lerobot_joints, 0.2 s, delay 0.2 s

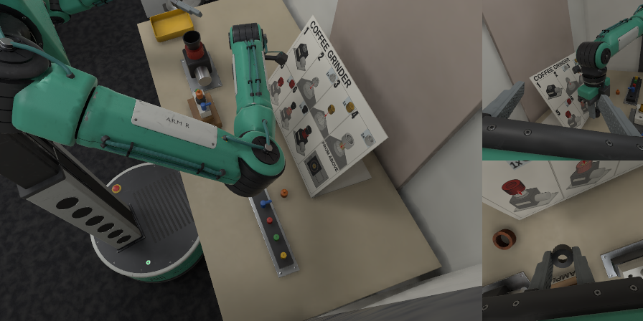R joints 53 33 -80 99 57 -83 -91, 529 -127 118, 2 1 -100, -41 -91 -1, 28. L joints 5 28 -20 118 -93 41 -73, 525 72 326, 44 -90 -7, -85 -39 -36, 110. Torso joints 905. Base. Camera 231 -695 944, 17 41 -90, 87 -50 -6
{"right_j1.pos": 52.9, "right_j2.pos": 33.1, "right_j3.pos": -80.0, "right_j4.pos": 98.5, "right_j5.pos": 57.1, "right_j6.pos": -83.0, "right_j7.pos": -91.1, "right_grip.pos": 26, "left_j1.pos": 5.2, "left_j2.pos": 27.9, "left_j3.pos": -19.7, "left_j4.pos": 117.6, "left_j5.pos": -92.9, "left_j6.pos": 40.5, "left_j7.pos": -73.3, "left_grip.pos": 100, "t1.pos": 904.7, "forward.pos": 0.0, "left.pos": 0.0, "turn_left.pos": 0.0}

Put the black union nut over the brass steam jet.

{"right_j1.pos": 54.2, "right_j2.pos": 48.0, "right_j3.pos": -88.7, "right_j4.pos": 117.3, "right_j5.pos": 56.2, "right_j6.pos": -78.3, "right_j7.pos": -129.7, "right_grip.pos": 17, "left_j1.pos": 5.3, "left_j2.pos": 27.9, "left_j3.pos": -19.7, "left_j4.pos": 117.6, "left_j5.pos": -93.0, "left_j6.pos": 40.5, "left_j7.pos": -73.3, "left_grip.pos": 100, "t1.pos": 904.8, "forward.pos": -0.1, "left.pos": 0.0, "turn_left.pos": 0.0}
